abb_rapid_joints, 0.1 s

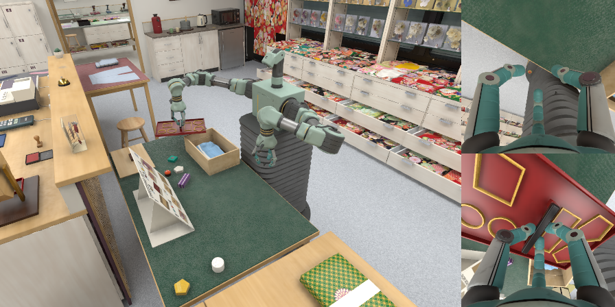R joints 103 54 -93 94 -123 119 22, 510 -338 177, 1 -1 -100, -93 37 -1, 19, tips 0 -13 148, 16 12 149, -15 12 148. L joints 108 72 -86 132 -117 127 -11, 330 330 200, 0 1 -100, 89 -46 0, 50, tips 0 33 146, 28 -17 147, -29 -16 146. Torso joints 303. Base. Camera 998 1226 972, -39 -74 -55, -87 49 -4
T_ROB_R: MoveAbsJ [103.0,53.7,-93.5,94.1,-122.6,118.5,22.1], vmax, fine, tool0;
T_ROB_R: g_MoveTo 18.6;
T_ROB_R: Set_thumb [0.0,-13.2,148.5];
T_ROB_R: Set_index [15.6,11.8,148.7];
T_ROB_R: Set_middle [-15.0,12.1,148.2];
T_ROB_L: MoveAbsJ [107.9,71.9,-86.2,132.2,-117.3,127.3,-10.6], vmax, fine, tool0;
T_ROB_L: g_MoveTo 50.0;
T_ROB_L: Set_thumb [0.0,33.2,146.5];
T_ROB_L: Set_index [28.4,-16.6,146.6];
T_ROB_L: Set_middle [-28.5,-16.4,146.3];
Set_torso [303.0];
Set_base [0.0,0.0,0.0];

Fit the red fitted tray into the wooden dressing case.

T_ROB_R: MoveAbsJ [100.9,52.3,-89.8,100.0,-123.0,120.2,39.9], vmax, fine, tool0;
T_ROB_R: g_MoveTo 3.3;
T_ROB_R: Set_thumb [0.0,-0.6,142.8];
T_ROB_R: Set_index [14.0,4.2,147.0];
T_ROB_R: Set_middle [-12.7,4.1,146.0];
T_ROB_L: g_MoveTo 50.1;
T_ROB_L: Set_thumb [0.0,33.9,146.4];
T_ROB_L: Set_index [28.3,-16.7,146.6];
T_ROB_L: Set_middle [-29.4,-16.8,146.6];
Set_base [0.0,-0.1,0.0];
